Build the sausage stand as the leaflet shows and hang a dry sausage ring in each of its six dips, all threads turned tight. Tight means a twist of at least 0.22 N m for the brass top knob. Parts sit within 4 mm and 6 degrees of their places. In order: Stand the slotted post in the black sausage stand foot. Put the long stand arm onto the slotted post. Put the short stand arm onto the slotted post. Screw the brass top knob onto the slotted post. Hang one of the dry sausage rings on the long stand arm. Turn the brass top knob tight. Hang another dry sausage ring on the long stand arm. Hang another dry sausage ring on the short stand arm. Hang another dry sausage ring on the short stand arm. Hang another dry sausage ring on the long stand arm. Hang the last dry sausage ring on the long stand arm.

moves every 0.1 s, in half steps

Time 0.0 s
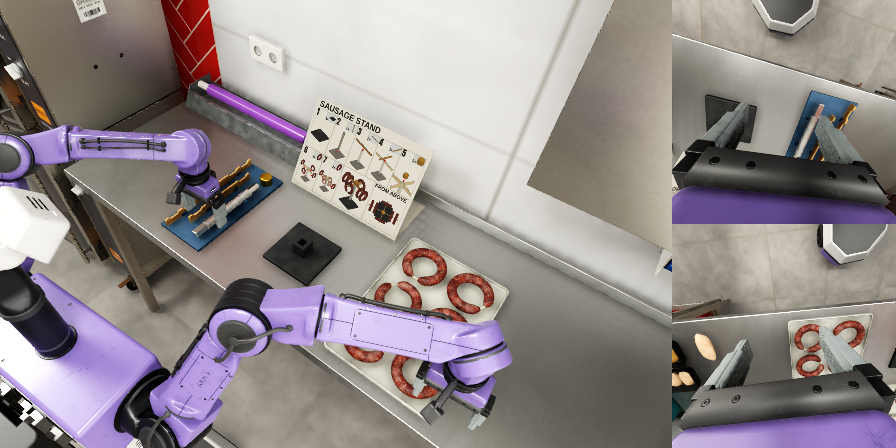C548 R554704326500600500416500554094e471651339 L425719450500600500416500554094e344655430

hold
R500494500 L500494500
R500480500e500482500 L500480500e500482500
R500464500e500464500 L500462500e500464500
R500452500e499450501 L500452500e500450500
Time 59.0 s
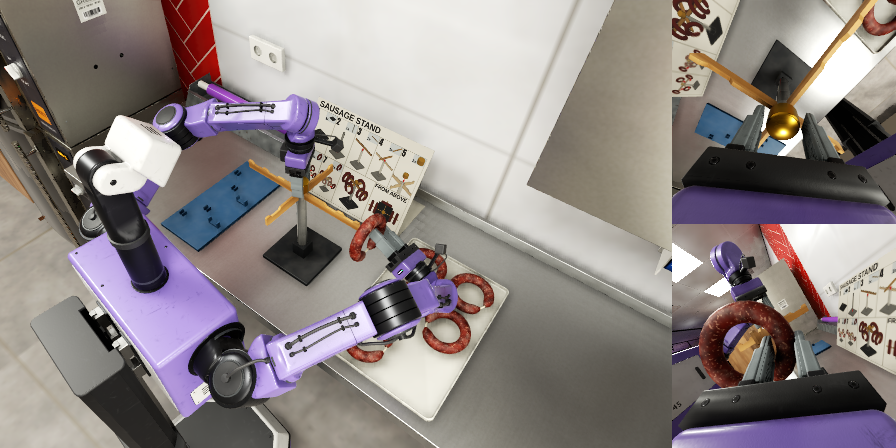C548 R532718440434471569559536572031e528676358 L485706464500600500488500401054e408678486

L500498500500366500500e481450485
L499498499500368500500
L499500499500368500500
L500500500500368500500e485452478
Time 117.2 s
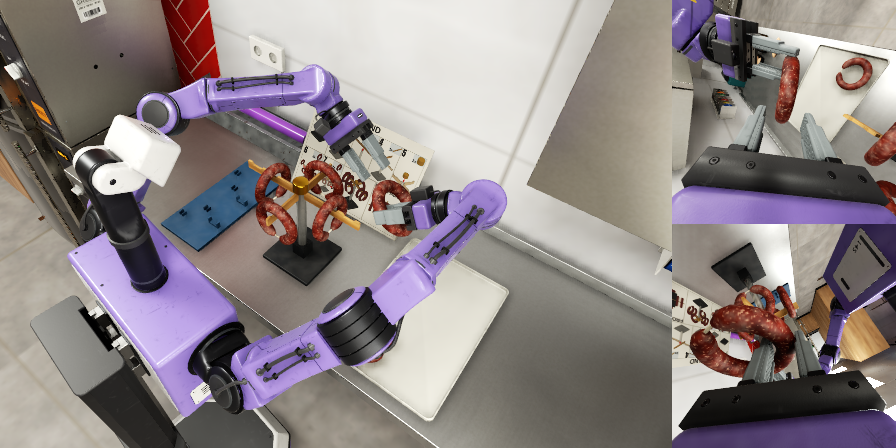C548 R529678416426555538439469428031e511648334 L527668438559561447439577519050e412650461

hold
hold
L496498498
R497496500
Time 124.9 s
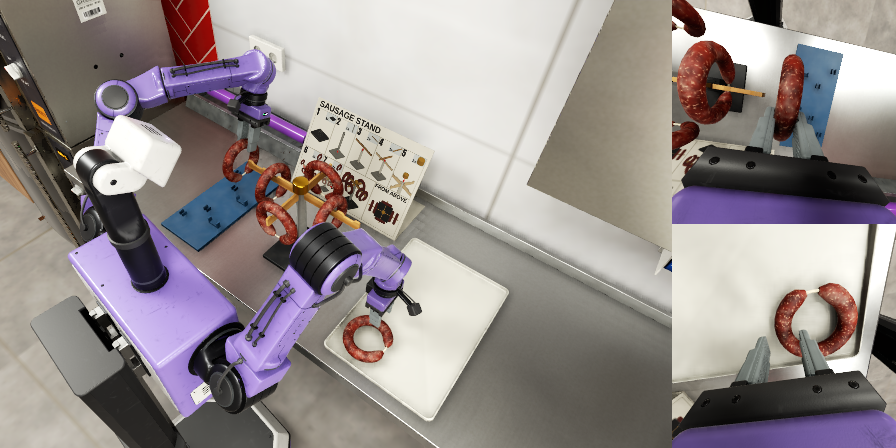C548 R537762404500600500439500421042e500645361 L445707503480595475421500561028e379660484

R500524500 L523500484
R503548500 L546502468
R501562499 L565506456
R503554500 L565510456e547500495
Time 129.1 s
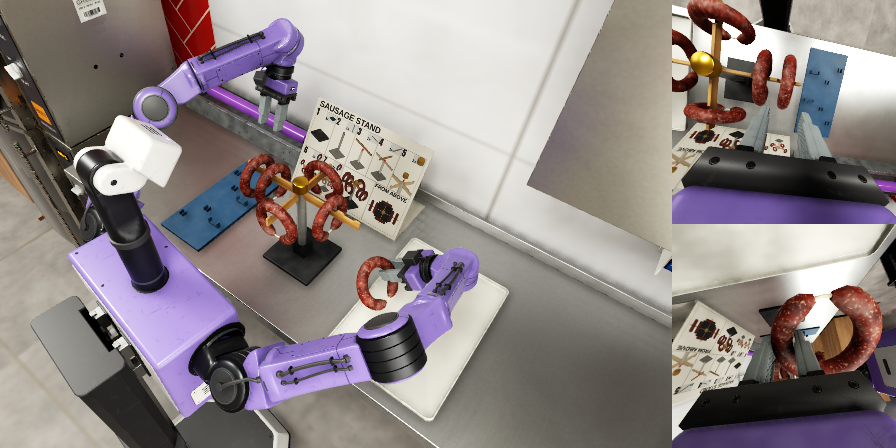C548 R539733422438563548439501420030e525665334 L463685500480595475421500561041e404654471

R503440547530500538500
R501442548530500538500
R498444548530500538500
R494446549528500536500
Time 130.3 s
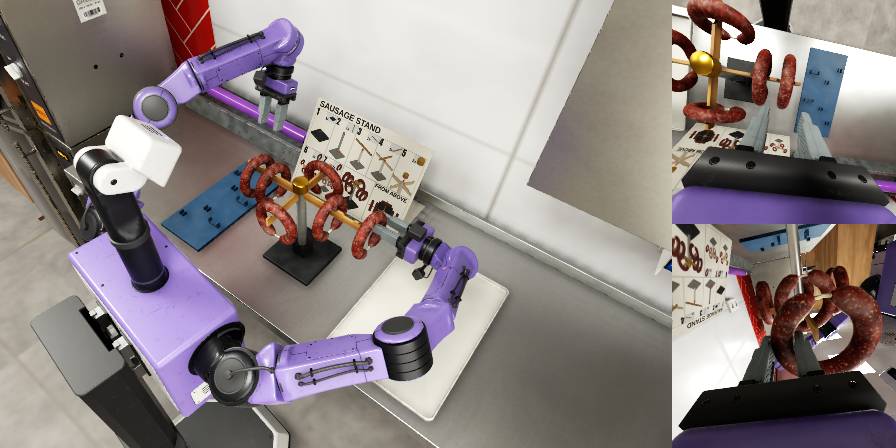C548 R533713443420500561439501420030e534684344 L463686500480595475421500561041e404654471

hold
hold
hold
hold
R499500501
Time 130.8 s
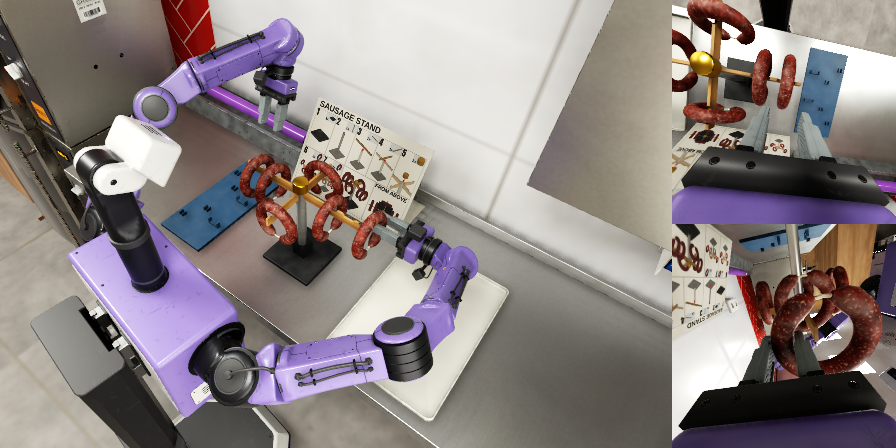C548 R533714443420501561439501420030e534684343 L463685500480595475421500561041e404654471

hold
hold
R478502518
R458502534e494486520
R440504547500500500500
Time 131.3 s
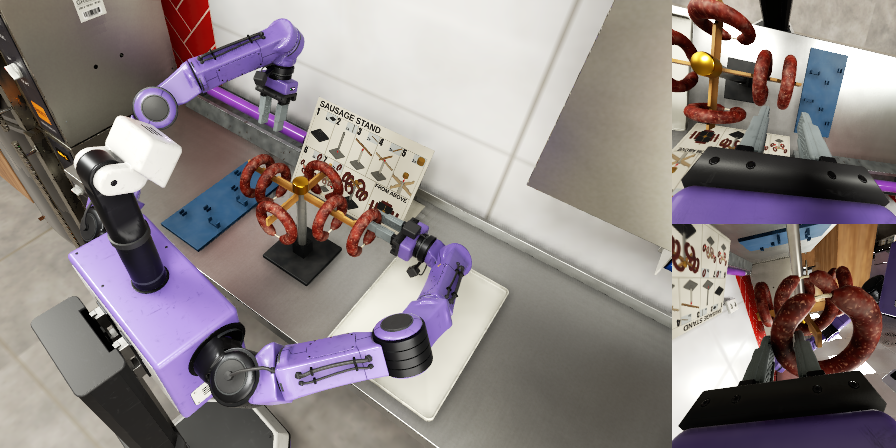C548 R529714447420500561439501420030e534684345 L463685499480595475421499561041e404654471

R439504549
R451510538
R467516523
R486520508
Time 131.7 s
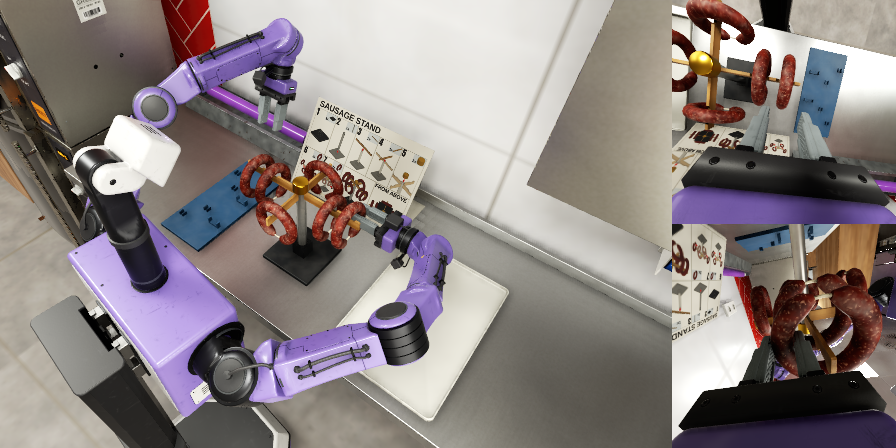C548 R520716453420501561439502420030e532682349 L463686500480595475421500561041e404654471

R496518501
R500514500
R500508500500500500515
hold
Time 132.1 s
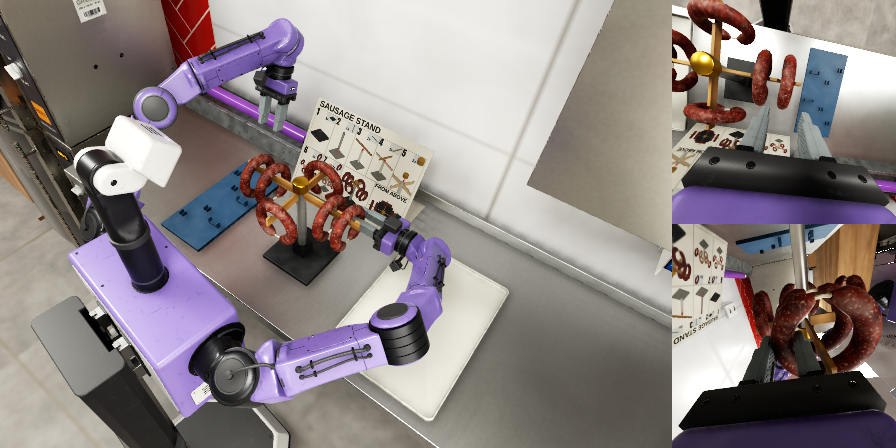C548 R520719453420501561439502420030e533683350 L463685500480595475421500561041e404654471

hold
hold
hold
hold
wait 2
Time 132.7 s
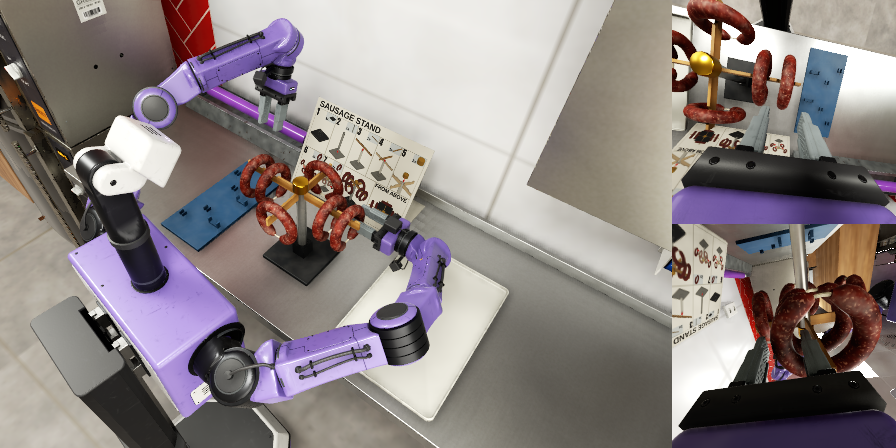C548 R520719453421501561439501421045e533683350 L463685500480595475421500561041e404654471

R522500482
R547500462
R576500440
R589500431
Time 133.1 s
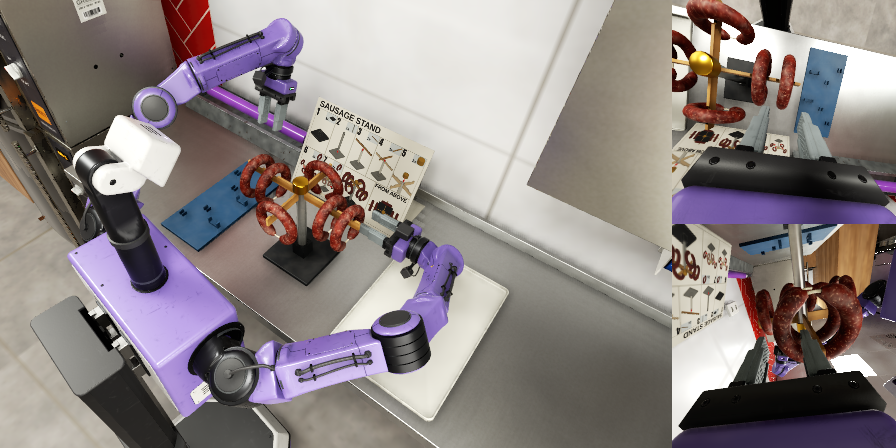C548 R529719447421501561439502421045e534685347 L463685500480595475421500561041e404654471

R590500430
R579500438
R551500461
R523500481
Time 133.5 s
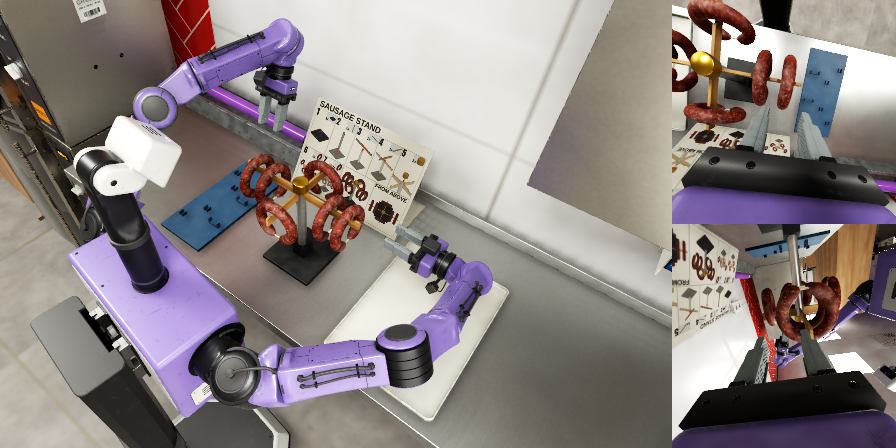C548 R542719437421501561439501421045e535689343 L463685499480595475421500561041e404654471

hold
R499498501
hold
hold
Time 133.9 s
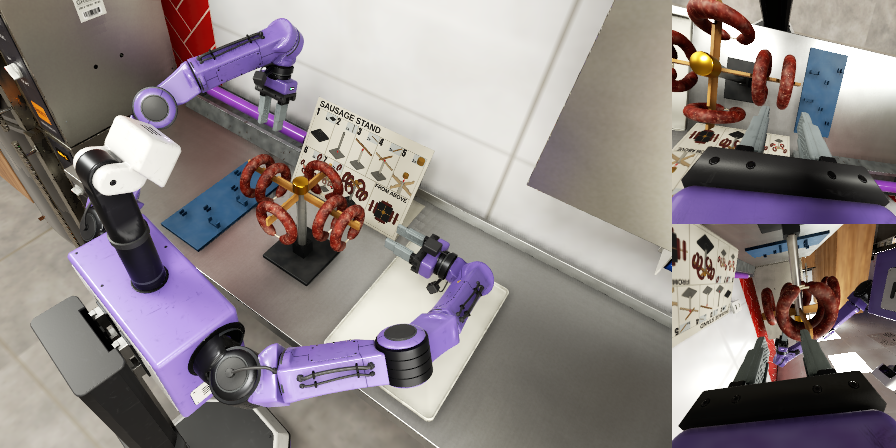C548 R542719437421501561439502421045e535689343 L463685500480595475421500561041e404654471

hold
hold
hold
hold
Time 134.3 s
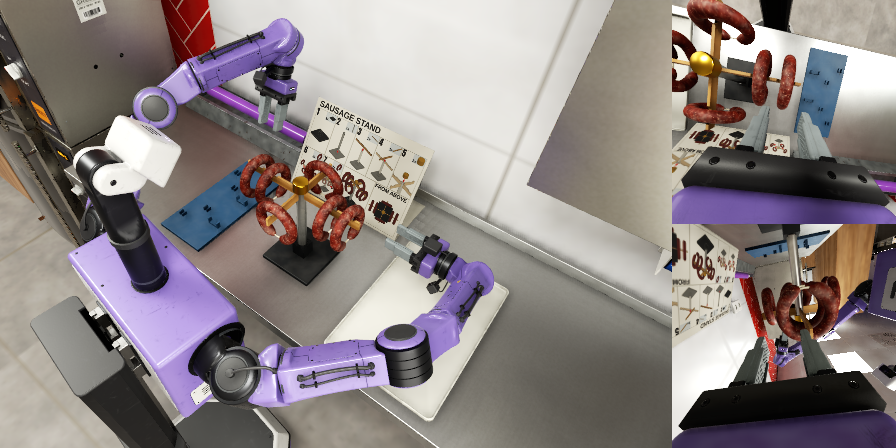C548 R542719437421501561439501421045e535689343 L463685500480595475421500561041e404654471

hold
hold
hold
hold
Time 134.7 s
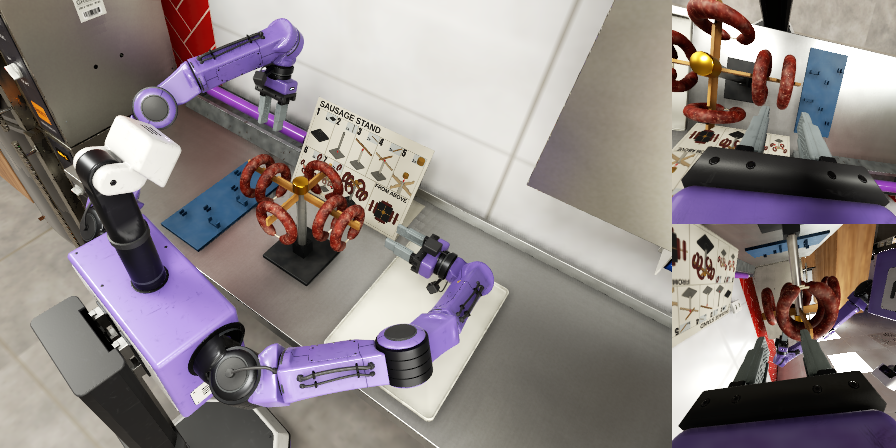C548 R542719437421501561439501421045e535689343 L463685500480595475421500561041e404654471

done
